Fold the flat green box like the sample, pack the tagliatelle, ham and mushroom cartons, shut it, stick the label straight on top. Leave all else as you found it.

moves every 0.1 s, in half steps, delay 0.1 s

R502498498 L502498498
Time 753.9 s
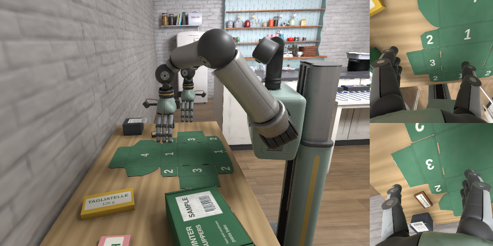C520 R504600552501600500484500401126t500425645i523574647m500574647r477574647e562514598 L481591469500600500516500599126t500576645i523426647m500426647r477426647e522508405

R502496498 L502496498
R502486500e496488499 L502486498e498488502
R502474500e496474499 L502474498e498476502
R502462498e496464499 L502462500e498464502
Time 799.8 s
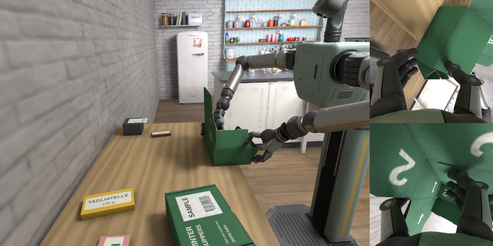C520 R532624534462554425590542485067t500456645i523541646m500541646r477541646e594541639 L571616476448569551450427547049t500532644i523466646m500465646r477465646e635537373

R501516504 L485504524491496492500t500509501
L475504513491500494500t500509501
Rt500502500 L470506506491502492500
L469508504488502489500t500505500
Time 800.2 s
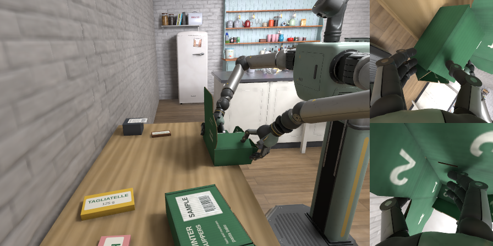C520 R532624534462554425590542485066t500457645i523541647m500541646r477541646e594541639 L567617479451574546445433550062t500542645i523462647m500462647r477459646e624536376

L476510507481502482500t500502500
L482512509475500473500t500496500i500502500m500502500
L486514507469500469500t500493500i500503500m500503500r500503500
Ri500510501 L486518507467500469500
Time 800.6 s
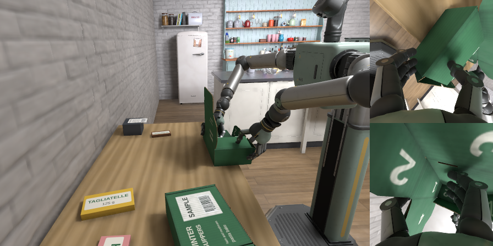C520 R532624534462554425590542485066t500457645i523541647m500541646r477541646e594541639 L564618480464587534437450559061t500542645i523463647m500463647r477459647e606528387

L487520506468498467500t500493500i500503500m500503500r500504500e399450596
Rt500502499 L487520504468500467500i500503500m500503500r500505500e411458601
L494522501465514469500
L501532496465532471500t500495500i500503499m500503499r500507499
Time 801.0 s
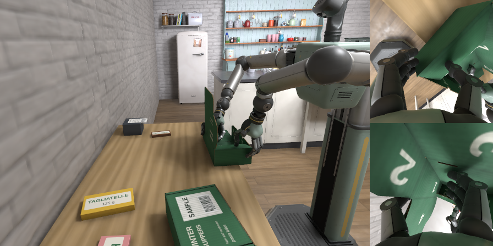C520 R532624534462554425589542485065t500458645i523541647m500541646r477541646e594541639 L562618482482597517433476570055t500539643i523466647m500466647r477459647e590518403

Ri500510500 L505538497468546477500
L511542498472554486500t500493501i500501500m500501500r500504500
L511542496476556495500t500494502i500499500
Rt500501500 L507538495479554502500t500497502i500494500m500494500r500498500
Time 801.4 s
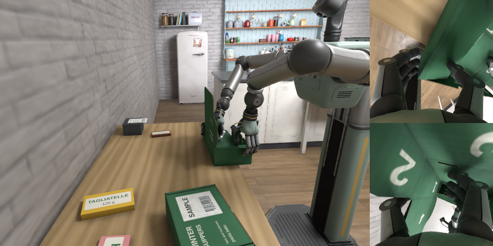C520 R532624534462554425589542484065t500458644i523541646m500541646r477541646e594541639 L563621482488599507462489592055t500541643i523467646m500468646r477464646e584516412

L485522501483544515500t500499502i500494500m500494500r500497500
L471506502487532524500
Ri500509501 L465504503490526529500m500497500e489496522
Rt500500501 L465506501492524529500e493498515
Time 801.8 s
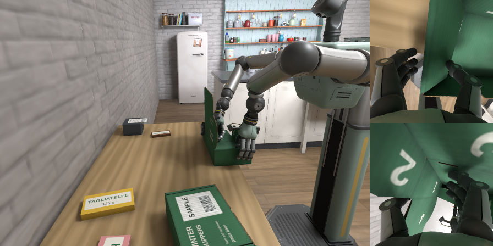C520 R532624534461554425589542484065t500458644i523542646m500541646r477541646e594541639 L556624483471596502493495600061t500541645i523462646m500462646r477462646e581516418

L478504500494516519500
hold
L498500498
hold
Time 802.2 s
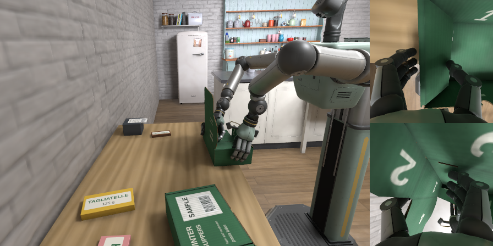C520 R532624534461553425589542484066t500457645i523542646m500541646r477541646e595541639 L554624483466594502498497600061t500541645i523462646m500462646r477462646e580516419

Ri500509502 L498502498t500499500i500501500m500501500r500501500
Ri500508502 L484506497500496510500t500500499i500505500m500505500r500505500
L470512498500494520500
L468516498497492524500i500505500m500505500r500505500
L470514496494492521500i500504500m500505500r500505500
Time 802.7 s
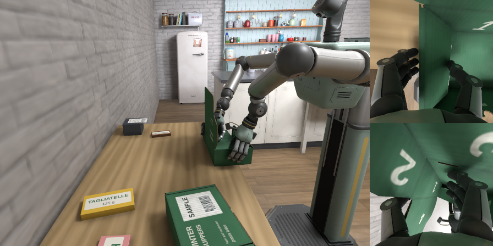C520 R532624534462554425589542484066t500457645i523541647m500541646r477541646e595541639 L548627483453588499493498600058t500542645i523467646m500467646r477467647e579519421

L474512495491492515500t500499500i500505500m500505500r500505500
Ri500509501 L481512494490492510500m500505500r500505500
Rt500501499 L489508496i500504500m500505500r500505500
Li500504500m500505500r500505500
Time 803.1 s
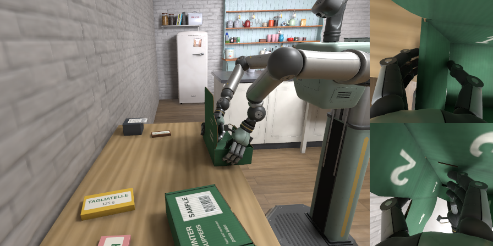C520 R532624534462554425589542484066t500457645i523541647m500541646r477541646e595541639 L544628482447585493490502599052t500543644i523471646m500472646r477472647e576521428

L500502498498500500500i500504500m500505500r500505500
Li500504500m500505500r500505500
Rt500501500i500509500 Li500504500m500505500r500505500
L500500498i500504500m500499500r500499500
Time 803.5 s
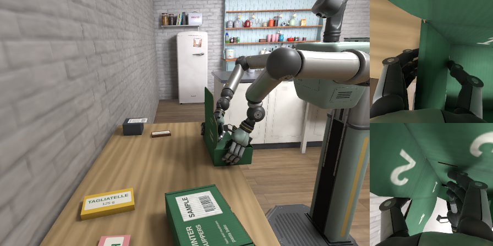C520 R532624534462554425589542484066t500458644i523541647m500541646r477541646e595541639 L544628482448585492490503599049t500543644i523475646m500476647r477476647e575521429

Li500504501m500499500r500499500
Lt500488499i500504499m500506498r500506498
L501500496504500501500t500474495i500510496m500513496r500513496
L500500492509500504500t500463490i500517494m500519494r500519494
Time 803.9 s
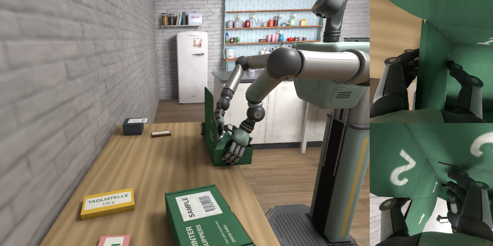C520 R532624534462553425589542484065t500458644i523541646m500541646r477541646e595541639 L544628481447585493490502599041t500536644i523478646m500478646r477478646e576521427

Rt500500501 L500500490513502505500t500470491i500516494m500517494r500518494
L502496492514502503500t500477491i500519494m500521493r500522493
L502496492514502503500t500481493i500518495m500520494r500521494
Ri500508501 L500496492513502505500t500480492
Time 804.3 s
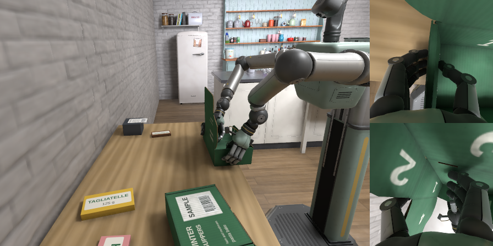C520 R532624534461554425589542484066t500457645i523541646m500541646r477541646e595541639 L544629479446584501491493599016t500521642i523488644m500488644r477487645e580522417

Rt500501500 L502496492513500505500t500479491i500515495m500518494r500520493
L501494494513500505500t500479491i500514495m500517494r500519493
L501494496t500479491r500518493e521514465
Ri500508502 Lt500481492i500510497m500514495r500517494e511510484
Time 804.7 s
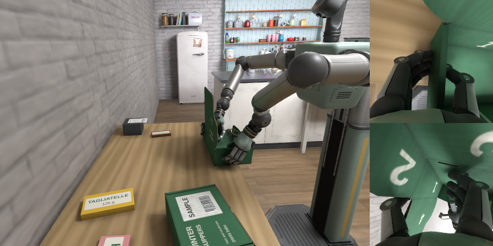C520 R532624534461553425589542484066t500457645i523541646m500541646r477541646e595541640 L544629477444582507492485599004t500517641i523496643m500495644r477493644e585525408

Lt500479491m500514494r500518493
Rt500502500 Li500510496m500515494
Lt500479491r500516494
L499500504498498508500t500484493i500507497m500512495r500513495
L499504504493498515500t500488495i500505498m500509496r500512495
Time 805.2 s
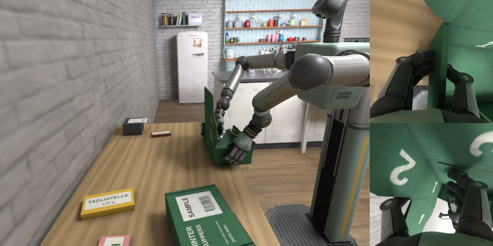C520 R532624534462554425589542484066t500457645i523541647m500541646r477541646e595541640 L544628477443582507492486599004t500517642i523497644m500496645r477494645e585525409

Rt500502499i500509501 L501506504490498518500t500490497i500503499m500508497r500511496
L502510502490496518500t500492497m500507497r500510497
L502512502488496518500t500493497i500503498r500509497
L502516502488498518500m500506497r500508497
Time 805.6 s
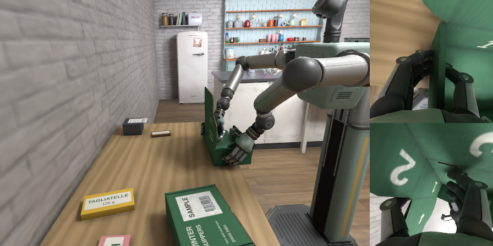C520 R532624534461554425589542484065t500458645i523541647m500541646r477541646e595541639 L544629477433574500491492599005t500518643i523496645m500496645r477495645e580529416

Rt500501500 L500518502488498518500t500494498i500502499m500505498
L500522502488496518500t500493497m500504498r500505498
L499524504490494518500t500493498
Ri500511500 L496526501i500502499r500504499
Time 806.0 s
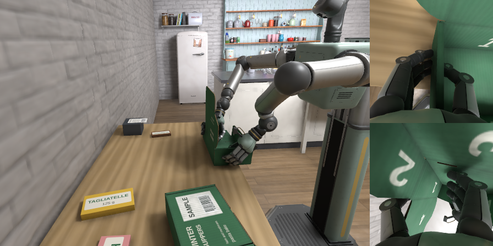C520 R532624534461554425589543484065t500458644i523539647m500541646r477541646e595541640 L545628478428570497494498600005t500518643i523495645m500495645r477495645e578532421

Lm500505498
hold
Rt500501501i500512501 L489526494495492513500t500492497i500505498m500507498r500506498
R504512499 L489518496495490503500t500483492i500510495m500512495r500512495
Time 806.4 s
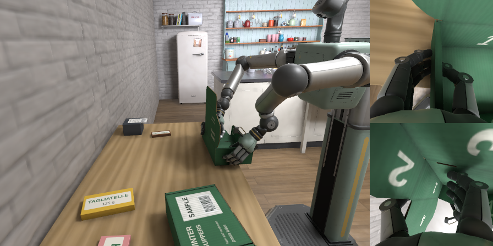C520 R532624534461554425589543484065t500458644i523540646m500541646r477541646e595541640 L545628478428570497494498600005t500517643i523493646m500494646r477494646e578532421

R505506497502500500500i500512501 L488510498495490493500t500477488i500514493m500516493r500516493
R505496495i500512501 L488500500496490487500m500516492
R507488493500500502500i500512501 L489492504498492481500t500475487i500515494m500517492r500517492
R507490495500504502500t500501500 L491490506500498488500i500514494r500518491
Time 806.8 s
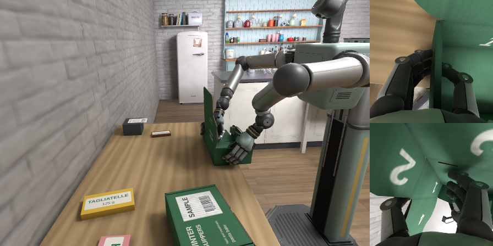C520 R532623535462554425590542484065t500458645i523545647m500541646r477541646e596540640 L544629478439579494490500600003t500516642i523495644m500495646r477494647e579531420

R507496497500508502500i500506501 L489492506500504498500r500520490
R507500497502508502500i500505501 L487494504500508502500t500477488m500518491r500521489
R506502499504508503500i500503500 L487496506500508500500
R504502499504510503500i500502500 L487496506502508500500
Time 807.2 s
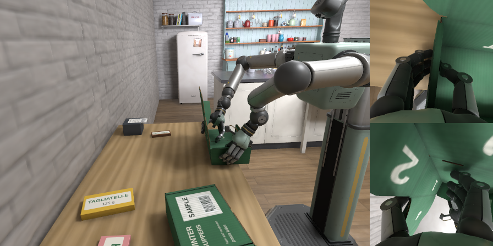C520 R532622535458553426589542480065t500458645i523546647m500541646r477541646e597541642 L541628479440580496494501600003t500515642i523495645m500495646r477494647e580530417

R504504501502510502500t500503499m500498500r500498500 L487496506502508500500
R504512499t500508499i500499500m500496500r500496500 L491496504502506500500
R503520496t500512499i500496500m500494500r500494500
R503518495t500509499i500497500m500496500r500496500e484500487 L501496504
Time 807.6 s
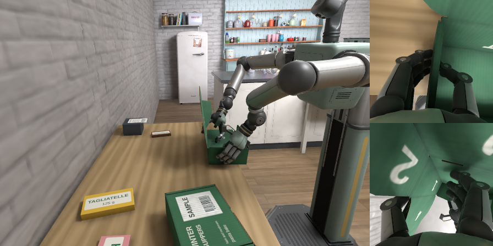C520 R532623536454553428587542475061t500459645i523545647m500538646r477539646e598542642 L538628479439579499499501600003t500515642i523496645m500495646r477493647e581530415

Ri500497500m500496500r500496500e488500489
Rt500504500m500498500r500498500 Li500512495r500522488
R505510497t500502500m500499500r500499500
Rt500500501i500501500m500501500r500501500 Lt500481491i500510496m500515493r500518491
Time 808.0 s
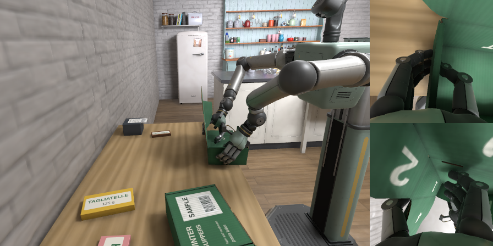C520 R532624536454553428587542475054t500463644i523541646m500534646r477535647e597542641 L538628479439579499499501600003t500516642i523496645m500495646r477493647e581530415

L501496504502504498500t500492497i500504499m500506498r500507497
Ri500502500 L501496504502508498500t500501500i500500499m500499500r500499500
Rt500501500m500501500r500501500 L503496505502508498500i500500499
Rt500501500 L503498505502508498500i500500499m500500499
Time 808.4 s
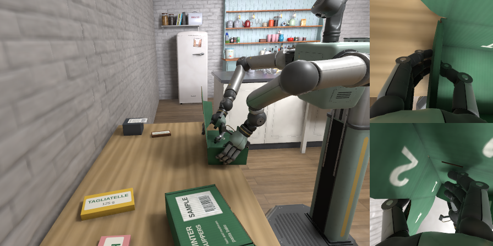C520 R532624536454553428587542475056t500461645i523541646m500535646r477536647e597542641 L538628479439580501503500600006t500517643i523494645m500492647r477491648e582529412

Rm500501500r500501500 Lt500501500i500501499m500501499r500500499
L504496503500502498500t500503500i500500499m500500499r500499499
Rt500501500 L516474501498502477500t500508501i500494500m500494499r500494499
L531446500497502453500t500509502i500488500m500489499r500490499
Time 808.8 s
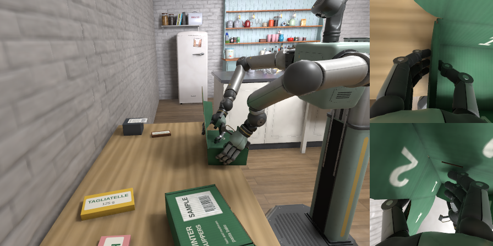C520 R532624535454553429587542475057t500461645i523541646m500536646r477536646e597542641 L539627479442582503506500600011t500518643i523490646m500490647r477489648e583527411

L533434496496500440500i500487500m500486498r500487498e499430516
L529434498494500436500i500491500m500491499r500492499
L521444516495500444500t500501501i500497501m500497501r500497500
L515456536497500455500m500501501e475464566
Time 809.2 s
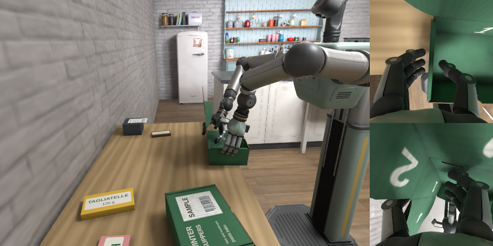C520 R533624535454553428587542475057t500461645i523541646m500536646r477536646e597542641 L546614480481598502506500600031t500526644i523478646m500477646r477478646e582514417

L508474530498500471500t500499501
L504492511t500498500i500501500
Lt500497500
hold
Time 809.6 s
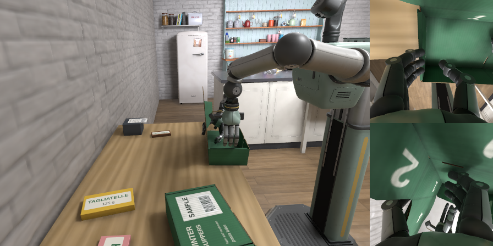C520 R532624535454553428587542475057t500461645i523541646m500536646r477536646e597542641 L547610485498600500506500600028t500525645i523478647m500479646r477478647e579511423

hold
hold
hold
L503498496
hold
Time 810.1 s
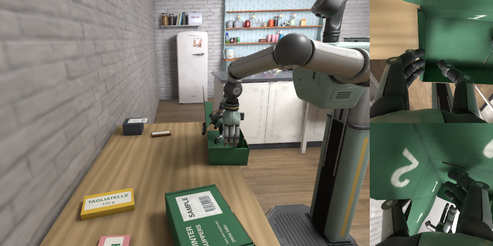C520 R532624535454553428587542475057t500461645i523541646m500536646r477536646e597542641 L547610485498600500506500600026t500523645i523478647m500479646r477478647e580511423

hold
hold
L507506495500498500500
L512514492
L509518494
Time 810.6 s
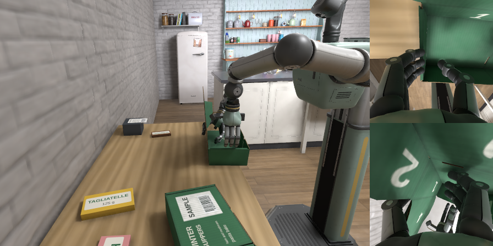C520 R532624535454553428587542475057t500461645i523541646m500536646r477536646e597542641 L549612484498600500505500600026t500523645i523478647m500479646r477478647e580512422

L505522497
L502528498
L504536501
L504536501m500498502
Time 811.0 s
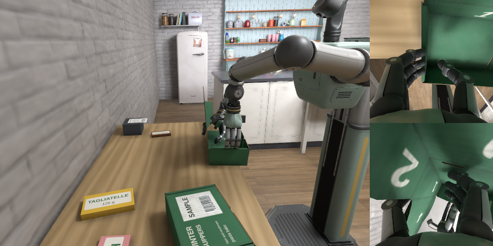C520 R533624535454553428587542475057t500461645i523541646m500536646r477536646e596542641 L549613483498600499505502600024t500523645i523480645m500481645r477481644e579513423

Lm500497503r500497503
Li500498502m500496503r500496504
Lr500495504
L504532501t500502500i500495503m500493504r500492505
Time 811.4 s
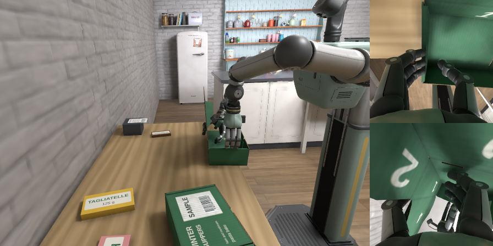C520 R533624535454553428587542475057t500461645i523541646m500536646r477536646e596542641 L549613483498600498505502600024t500523645i523480645m500481645r477481644e579513423

L503512505t500506500i500491503m500488504r500488505
L503486505506498499500t500509500i500486503m500483503r500482504
Rt500497500i500502501m500505500r500504500 L504474499505482505500t500511500i500483501m500479501r500478502e513472488
L508466491504462511500t500512500i500488499r500483499e518460483
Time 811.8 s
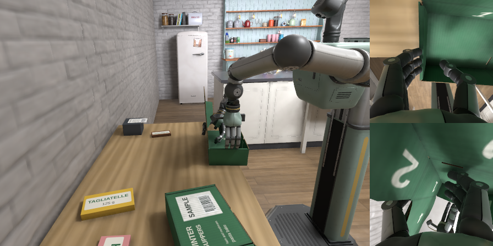C520 R532624535454553428587542475058t500461645i523541646m500537646r477537646e597542641 L549610484497600499499501600046t500530645i523468648m500466648r477466649e580510423

L511470484503444515500i500495499m500495499r500495498e516474479
L510480482503434515500i500499499m500501499r500502498e512492480
L502492500502426509500i500501499m500503499r500504499e500482512
L495500526504422499500t500501500e484490542
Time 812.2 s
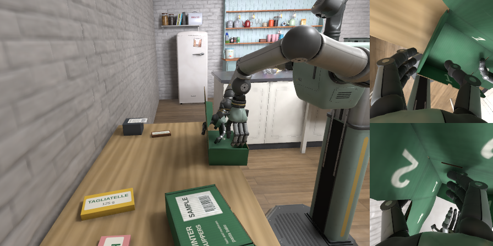C520 R533624535454553428587542475064t500459645i523540647m500540646r477540646e597542641 L550606483489599497446496584059t500538645i523463647m500462647r477462647e582505421

L490502541505422493500e477508546
L489504543506420491500m500501500r500501500e480504549
L490512541505420493500e482504547
L488518540507420493500e480524541
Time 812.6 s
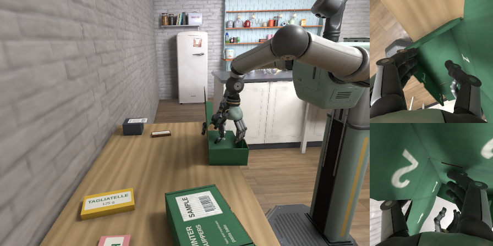C520 R533624535454553428587542475064t500459645i523540647m500541646r477540646e597542641 L547608493496600497408498538058t500538645i523463646m500463647r477462647e578506431

L485550534507432493500e477548532
L480588527505446495500
L483600515502468498500
L490594508502488500500
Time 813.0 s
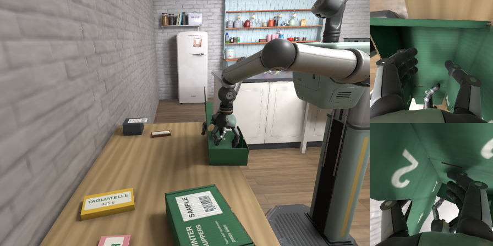C520 R533624535454553428587542475064t500459645i523540647m500541646r477540646e597542641 L543626498501600500400501505058t500538645i523463646m500463647r477462647e573519438

L498568502
L500546498e496540501
L500520498
L502516498
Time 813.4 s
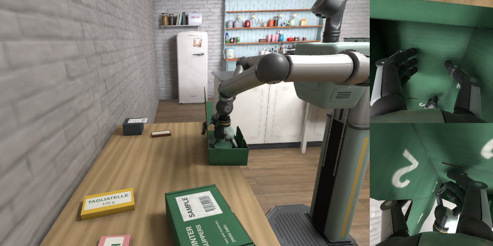C520 R533624535454553428587542475064t500459645i523539647m500541646r477540646e597542641 L543633498500600500400500505058t500538645i523463646m500462646r477462646e572526440

Lt500501500
Lr500502500
R500504502r500501500 Li500500501
R503492517505498495500t500499500i500504500 Lm500501501
R505476538507496487500t500497500m500502500r500503500 Lt500502501
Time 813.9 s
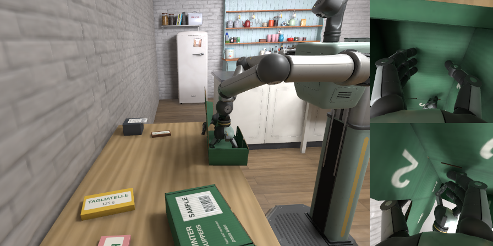C520 R533624536455553428588542476065t500458645i523539647m500541646r477540646e597541642 L543633498501600500400501505058t500538644i523463646m500462646r477462646e572526440

R505466556506488471500t500496500i500504500m500503500r500504500 Li500501501m500502501
R504466570507478453500t500496500m500503500 Lr500503501
R506488575511478445500
R513516568512480451500e468466477
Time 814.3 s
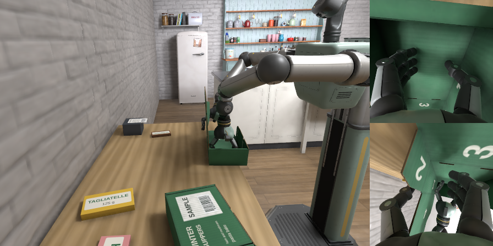C520 R535618549478565428597519488070t500455645i523544647m500543646r477543646e599531644 L543633498501600500400501505058t500538645i523463646m500463646r477463646e572526440

R537520540514488468500m500501500e486486487
R566506507519496485500e513496509
R578498477521500496500e515494509
R570496455523500498500e490484490 Lt500503501m500502500
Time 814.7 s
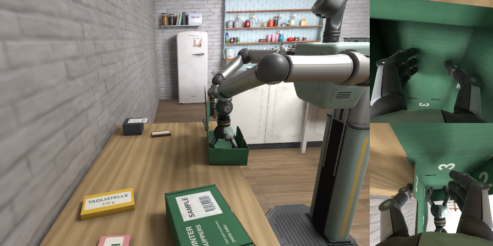C520 R545622556497576435600500495073t500453645i523544647m500544646r477544646e600529644 L543633498501600500400501505058t500538645i523463647m500462647r477462647e572526440

R552498435524500501500 Lm500502500
R532500419523500507500t500502500
R509504414526500515500 Lm500502500r500502500
R484508417526500524500t500503500 Lt500503500
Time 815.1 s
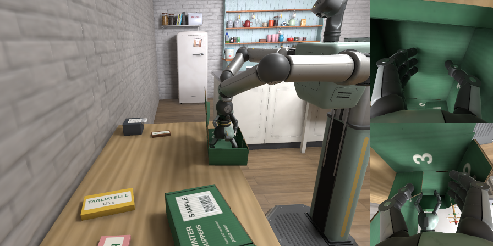C520 R555622542494586450600504495073t500453645i523544647m500544646r477544646e589525635 L543633498501600500400501505058t500538645i523463647m500463647r477463647e572526440

R463510427519502528500e431492415
R452510446509502528500e457498440
R458506467502500521500
R476502489 L502516498500500502500i500500501
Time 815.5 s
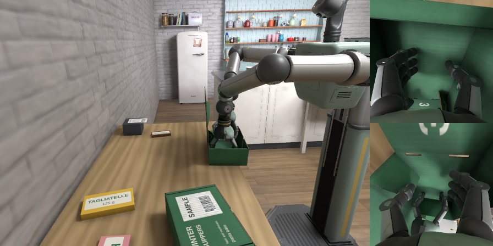C520 R547624528476589460597525496071t500456645i523544647m500544646r477544646e578525621 L543633498501600500400501505058t500539645i523463646m500463647r477463647e572526440

R517494518498500491500t500499500
R556488548495500473500
R556484578484498466500t500498500
R536478597470496466500 Lr500502500
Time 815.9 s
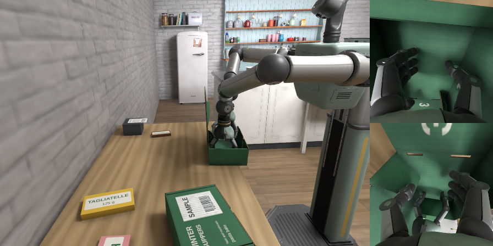C520 R553622537488589456599511495071t500455645i523544647m500544646r477544646e586525631 L543633498501600500400501505058t500539645i523463647m500463647r477463647e572526440

R505450587470498478500e589498585
R481414564477498491500e570478557 Lt500503501i500499501
R460410539486498497500e538478526
R446428526490500498500e510480502
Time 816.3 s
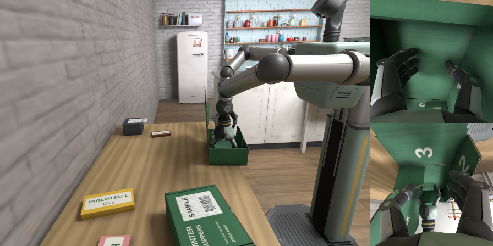C520 R552609551497581441600501496072t500454645i523544647m500544646r477544646e602522645 L543633498501600499400501505058t500539645i523464647m500463646r477463646e572526440

R431448517
R426460512
R494488511 Li500498501
R580516520
